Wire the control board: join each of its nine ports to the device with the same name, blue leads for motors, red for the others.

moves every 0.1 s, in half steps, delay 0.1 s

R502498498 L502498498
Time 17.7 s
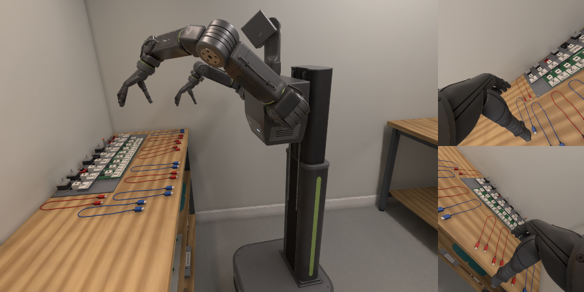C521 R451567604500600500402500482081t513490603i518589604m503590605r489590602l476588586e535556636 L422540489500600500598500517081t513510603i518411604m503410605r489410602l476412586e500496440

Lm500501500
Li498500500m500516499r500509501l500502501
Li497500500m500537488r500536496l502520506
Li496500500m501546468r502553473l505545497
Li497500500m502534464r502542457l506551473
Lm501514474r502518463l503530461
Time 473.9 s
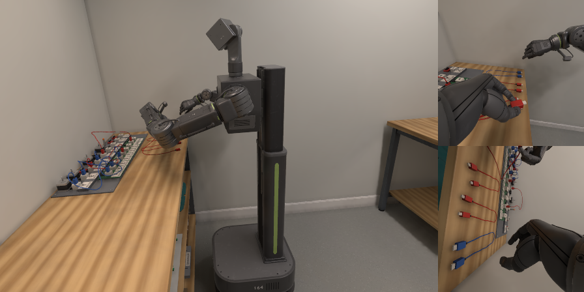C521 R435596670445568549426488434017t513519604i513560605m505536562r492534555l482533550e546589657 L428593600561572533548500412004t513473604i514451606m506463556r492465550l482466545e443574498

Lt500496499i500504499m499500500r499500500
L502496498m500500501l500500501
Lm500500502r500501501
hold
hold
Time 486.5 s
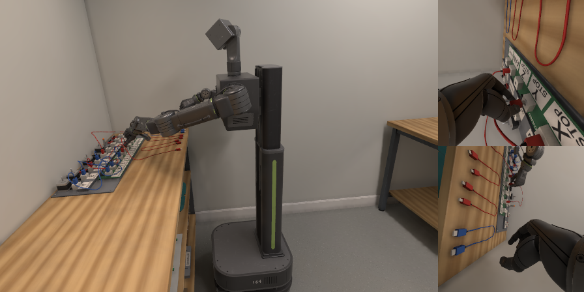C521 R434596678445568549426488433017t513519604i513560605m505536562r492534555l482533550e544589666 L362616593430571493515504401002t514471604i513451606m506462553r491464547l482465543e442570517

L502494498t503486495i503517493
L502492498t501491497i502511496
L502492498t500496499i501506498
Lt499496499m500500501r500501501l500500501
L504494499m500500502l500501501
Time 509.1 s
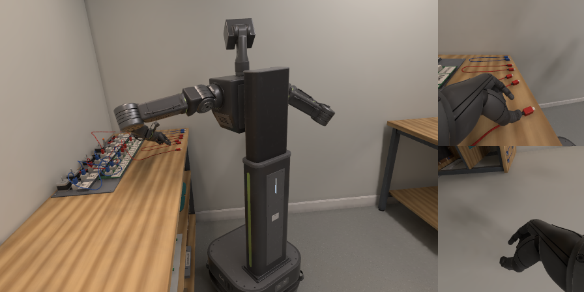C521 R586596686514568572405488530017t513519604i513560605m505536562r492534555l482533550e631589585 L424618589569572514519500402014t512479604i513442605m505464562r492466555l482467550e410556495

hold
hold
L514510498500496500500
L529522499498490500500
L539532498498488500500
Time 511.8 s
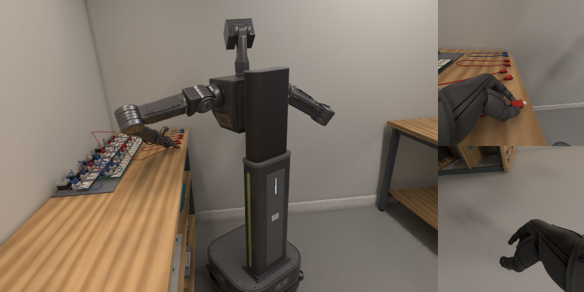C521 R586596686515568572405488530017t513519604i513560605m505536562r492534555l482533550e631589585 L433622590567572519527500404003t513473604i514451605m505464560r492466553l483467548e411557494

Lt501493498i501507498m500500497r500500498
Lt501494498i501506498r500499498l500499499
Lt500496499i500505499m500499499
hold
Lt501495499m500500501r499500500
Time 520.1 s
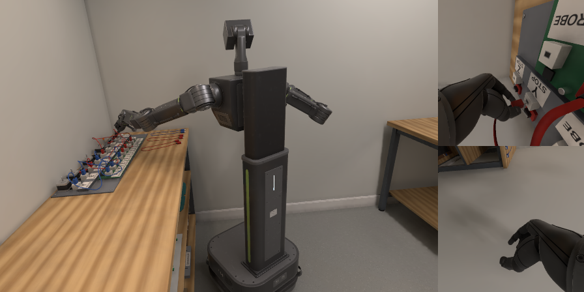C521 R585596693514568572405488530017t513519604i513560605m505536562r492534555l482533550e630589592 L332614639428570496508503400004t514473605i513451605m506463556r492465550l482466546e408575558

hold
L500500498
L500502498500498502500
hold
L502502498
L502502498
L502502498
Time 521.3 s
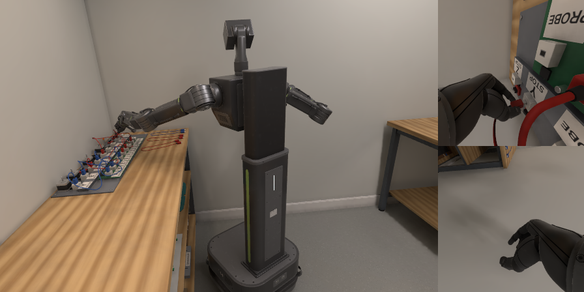C521 R585596693514568572405488530017t513519604i513560605m505536562r492534555l482533550e630589592 L332615639428569499505503400004t513473605i513451605m506463556r492465550l482466546e408575558

L502502502500480500500t502493498i501506498
L500502500500490500500t502492498i501507498m500499499r500500499l501500499
L500502498500502500500i501508498r500500498
Lt502491497i502509497m500499498l500499498
L500502498500506500500t502490497i502510497m500500498r500499498
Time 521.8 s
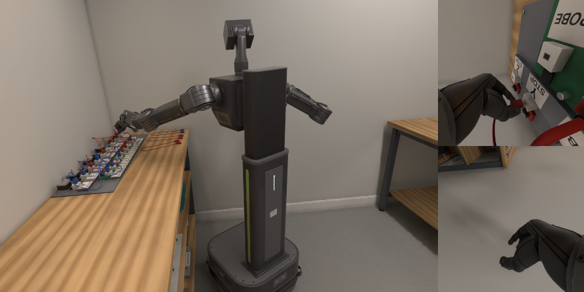C521 R586596693514568572405488530017t513519604i513560605m505536562r492534555l482533550e630589592 L332616639428569494511503401004t513473605i513451605m506463555r492465549l482466545e409576560

Lm500500498
Ll500500499
Li501510496
hold
L500500498498502500500
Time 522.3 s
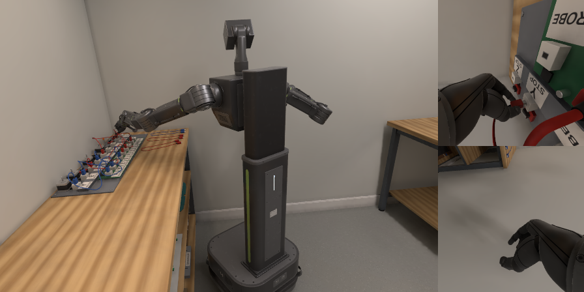C521 R586596693514568572405488530017t513519604i513560605m505536562r492534555l482533550e630589592 L332616639428569495510503401003t513473604i513451605m506462553r492464548l482465543e409576559

L502496498496504501500
L502494498495506503500
hold
L501496496500506502500t501493498i501506498
L501498496500508500500t500496499i500504499m500500501l500500501
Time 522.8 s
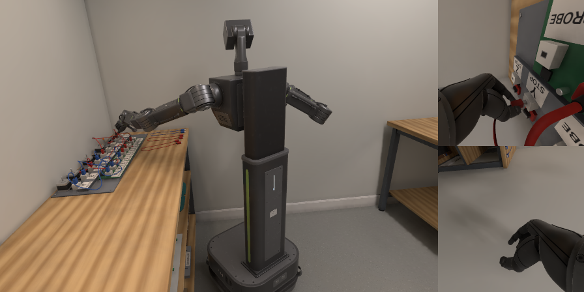C521 R585596693515568572405488530017t513519604i513560605m505536562r492534555l482533550e630589592 L332615639427568496507501400003t514473604i513451605m506462553r492464548l482465543e409575559

L501500496m500500502r500501501l501501502
L500500498500500500500m500501503r500501502
L500502500500490500500
L502502500500484500500
L502502500500486500500
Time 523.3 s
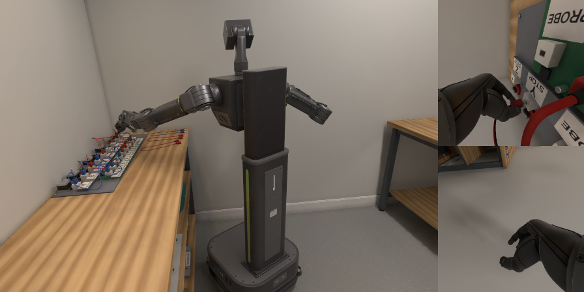C521 R585596693515568572405488530017t513519604i513560605m505536562r492534555l482533550e630589592 L332615639427568496507501400004t514473604i513450605m506463556r492465549l482466545e409575558

L500502498500496500500r500500501l500500501
L500502498500504500500
Lt501495498i501506498
Lt501493498i501507498r499500499
L500500498t501492498i501508498m500499499l500500499
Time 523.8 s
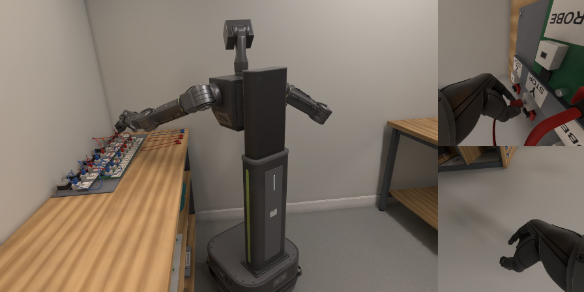C521 R585596693514568572405488530017t513519604i513560605m505536562r492534555l482533550e630589592 L332616639427568494509501400004t514473604i513450605m506463556r492465550l482466546e409576559

Lt501491498i501509497m500499498r500499498l500500498
Lt501490498i502510497
Lt501490497i502510496m500500498r500499498l500499498
L500498498500502502500
L500496498497502504500
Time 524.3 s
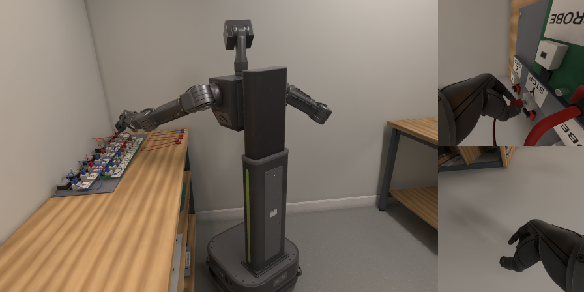C521 R585596693514568572405488530017t513519604i513560605m505536562r492534555l482533550e630589592 L333615639427568494508501400003t514473605i514451605m506463554r492464548l482465543e409576559

hold
L500496498498502502500t501493498i501507498
L501498496500506500500t500496499i500504499m500500501r500501501l501500501
L501498496500510500500m500500502r500501502l501501502
L501500496500504500500
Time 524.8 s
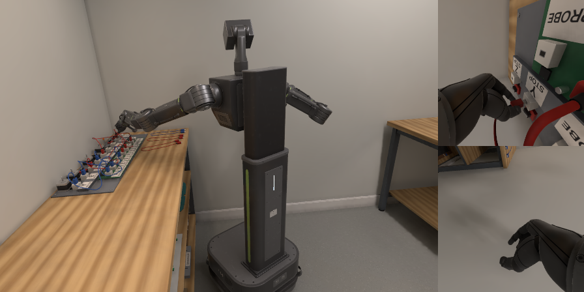C521 R585596693514568572405488530017t513519604i513560605m505536562r492534555l482533550e630589592 L332615639426567495506500400004t514473604i513450605m506463554r492464548l482465543e409576559

L500500498500496500500m500500502
L502502500500486500500
L502502500500484500500
L502502500500492500500
L500502498500502500500
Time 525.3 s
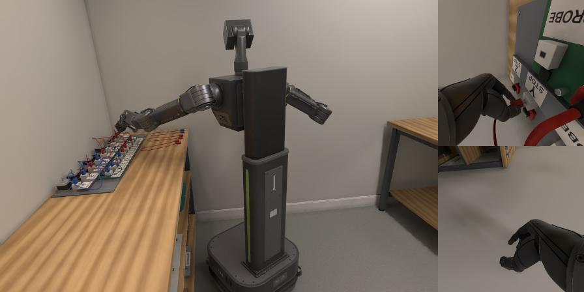C521 R585596693514568572405488530017t513519604i513560605m505536562r492534555l482533550e630589592 L332615639426567492511500401004t514473604i513450605m506463556r492465549l482466545e409576559

Li501505499r500500501l500500501
Lt501495499i501507498
L500500498t501494498
Lt501493498i501509497m500500499r500500499l500500499
Lt501491498m500500498r500500498
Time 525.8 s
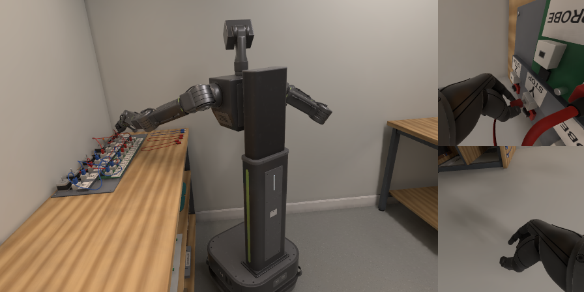C521 R585596693514568572405488530017t513519604i513560605m505536562r492534555l482533550e630589592 L332616639426567493509500400004t513473604i513450605m506463556r492465550l482466546e409576559

Lt501490497i502510496l500499498
Lm500500498r500499498
L502498498500502500500
L502496500t501493498i501507498
L502494500t501495499i501506499
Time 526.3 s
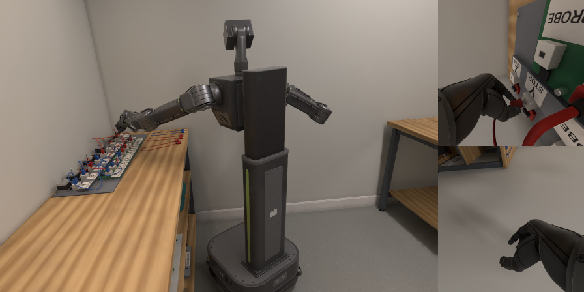C521 R585596693514568572405488530017t513519604i513560605m505536562r492534555l482533550e630589592 L333616639426567494508500400003t514472604i514451605m506463553r492464548l482465544e409576559

L500492500t501496499i500505499m499500502r500501501l501500501
L500492498r500501502l501501501
Lm500500503l500501502
hold
hold
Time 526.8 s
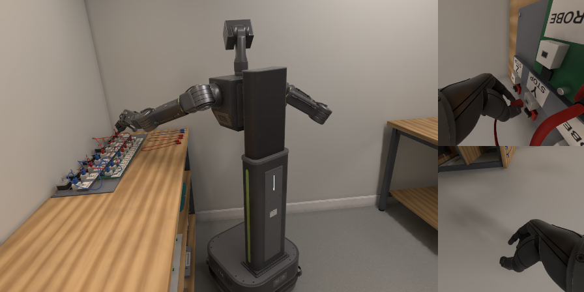C521 R585596693514568572405488530017t513519604i513560605m505536562r492534555l482533550e630589592 L333615639426567494508500400004t514473605i513450606m506463556r492465550l482466545e409575559

hold
L501498496502502502500
hold
L501500494
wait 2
L500502498
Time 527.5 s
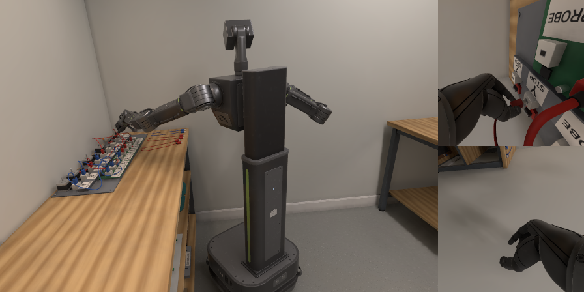C521 R585596693514568572405488530017t513519604i513560605m505536562r492534555l482533550e630589592 L332615639425566495507500400004t514473605i513450606m506463556r492465550l482466545e409576558

L502502498500508500500
L502504498500512500500
L501502496500506500500e496492497
L500502498500494500500t499496499r500500501
L500502500500484500500
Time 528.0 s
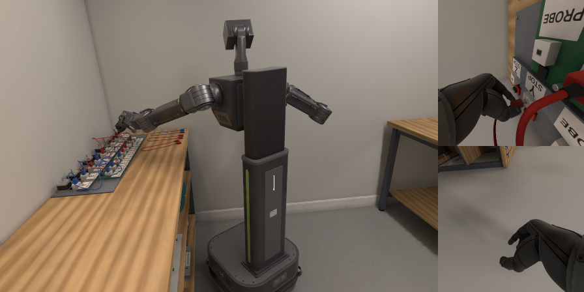C521 R585596693514568572405488530017t513519604i513560605m505536562r492534555l482533550e630589592 L333615639425566498503500400004t514473605i513450606m506463556r492465550l482466545e408576557

L502502502500480500500
L500500500500490500500
L500500498500502500500t500494499i501506498l501500500
Lt500493498i501507497r500500499
Lt501495499i501505499
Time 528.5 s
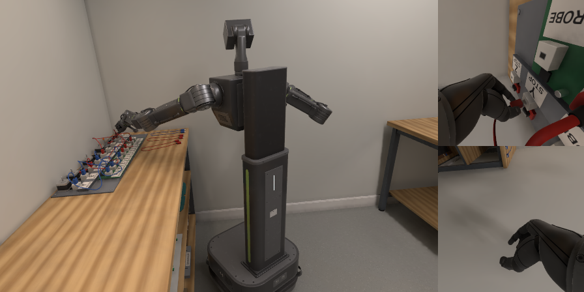C521 R586596693514568572405488530017t513519604i513560605m505536562r492534555l482533550e630589592 L333616639426566492510500401004t513473605i513450605m506463556r492465550l482466546e409575559

hold
Li501505499
Li501506498
Lt501493498i501507497m500500499
L501500496500504502500t501491498i501509497r500500499l500499499
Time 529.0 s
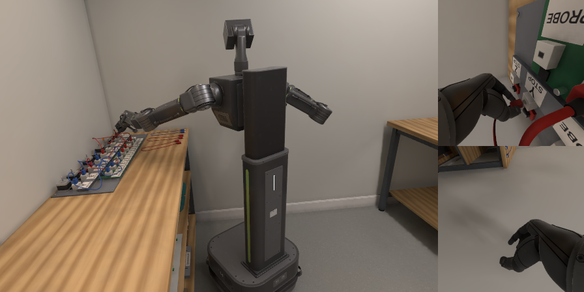C521 R585596693514568572405488530017t513519604i513560605m505536562r492534555l482533550e630589592 L333616639425566494508500400004t513473605i513450606m506463556r492465550l482466546e409575559

L501500496499512504500t501490497m500500498r500499498
Lt501492497m500500498l500499498
L500500498499500504500t501491497m500500498
L500500500500486502500t501493498
L502500502500476500500t500496499i501505498
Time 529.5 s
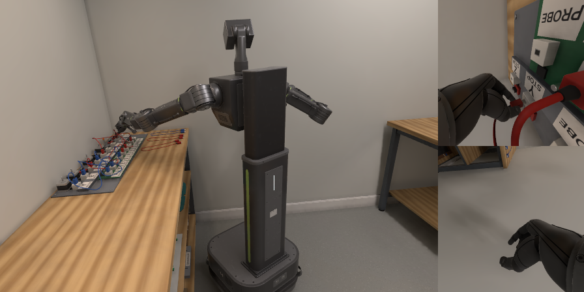C521 R585596693514568572405488530017t513519604i513560605m505536562r492534555l482533550e630589592 L333616639424565497504500400003t514473604i513450605m506463554r492464548l482465544e408575557

Lt500495499i501507498m500500501l500501501
L500502498500494500500t500493498
L500502498500504500500t501491498i501508498
Li501509497m500500499l500499499
L501502496500506500500t502490497i502511496
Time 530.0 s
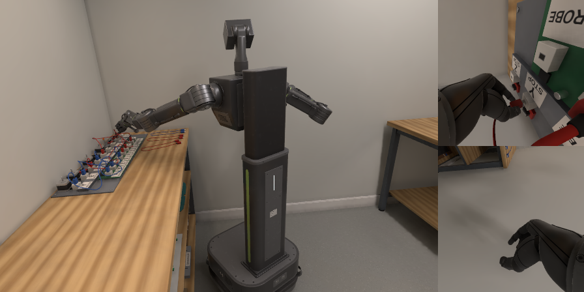C521 R586596693514568572405488530017t513519604i513560605m505536562r492534555l482533550e630589592 L333616639424565491512500401003t513473604i513450606m506463554r492464548l482466544e409576559

Lr499500499
L500502498
L500502498500500500500t501490497
hold
hold
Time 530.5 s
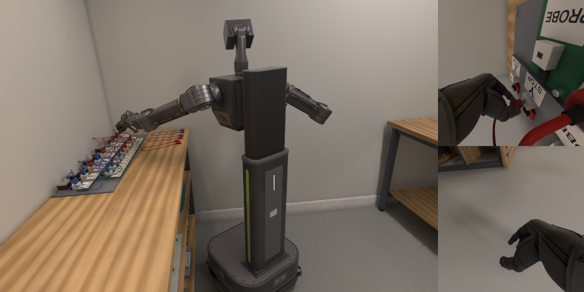C521 R586596693514568572405488530017t513519604i513560605m505536562r492534555l482533550e630589592 L333616639424565492510500401003t514473604i513451605m506463553r491464547l481465543e409576559

hold
L500502498500500502500t501486496i502513495
L500502498500498502500t503476490i505523489r500500501
L500504498502496502500t505468483i507531481
L500506498504494501500t505468483
L500508498506494501500t504468483i507532480r500500499
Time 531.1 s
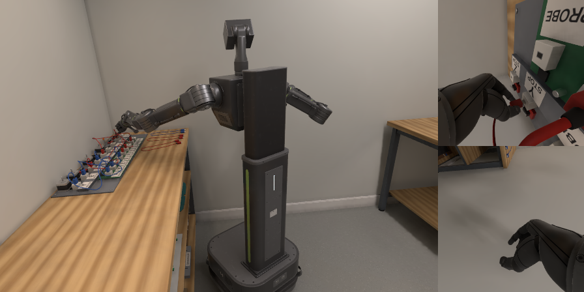C521 R585596693514568572405488530017t513519604i513560605m505536562r492534555l482533550e630589592 L333616639424564491511500401002t514471604i513451605m506463553r491464548l481465543e409576559

L501508496508492501500
L499508496508492501500
L499508496506494499500
L499508496504496499500
hold
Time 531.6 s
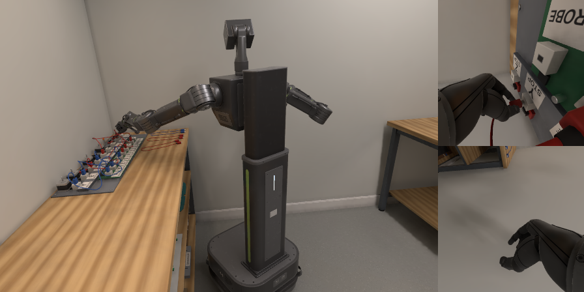C521 R586596693514568572405488530017t513519604i513560605m505536562r492534555l482533550e630589592 L333616639424564491516505401001t512471604i513451605m506463553r491464547l481465543e410578559

hold
hold
hold
L496508497498500500500t507469484m500499499
L496508497496502499500
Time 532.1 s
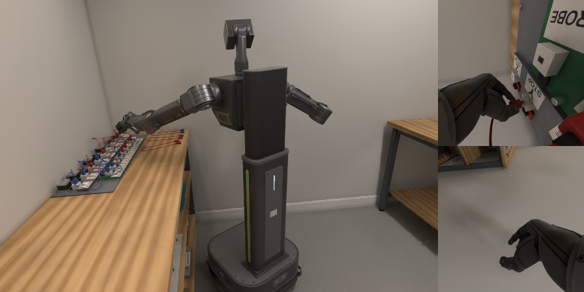C521 R586596693514568572405488530017t513519604i513560605m505536562r492534555l482533550e630589592 L333616639424564491517506402001t512471604i513451605m506463553r491464547l481465543e410578559

L498510498
L499512496498500498500
L499514496500498498500
L497514495502496498500
L497516495502496498500t508469483i507532481
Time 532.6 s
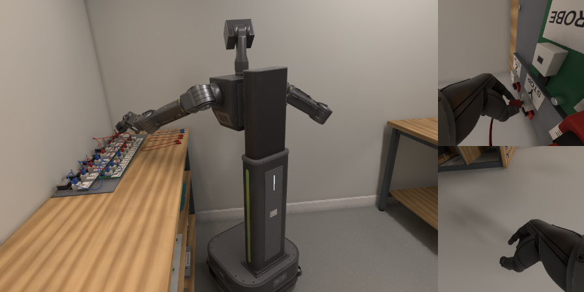C521 R586596693514568572405488530017t513519604i513560605m505536562r492534555l482533550e630589592 L333617639424564490517505402002t511471604i513451605m506462553r491464547l481465543e410578559

L495518493502496498500
L495518493502496498500
L495520493502496498500
L495520493t510470484
L495522493
